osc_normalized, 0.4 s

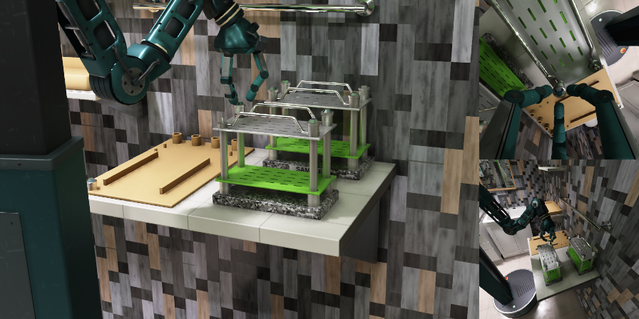R 384 -272 215, 0 0 -100, -21 98 0, 28, tips 0 -22 152, 20 11 152, -20 11 152. Base. Camera -945 -521 525, 93 18 -32, 18 -98 -3

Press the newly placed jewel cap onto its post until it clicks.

[0.000, 0.001, 0.011, 0.000, 0.000, 0.000, 0.80, 0.000, 0.038, 0.000, -0.027, -0.016, 0.000, 0.027, -0.015, 0.000, 0.000, 0.000, 0.000]
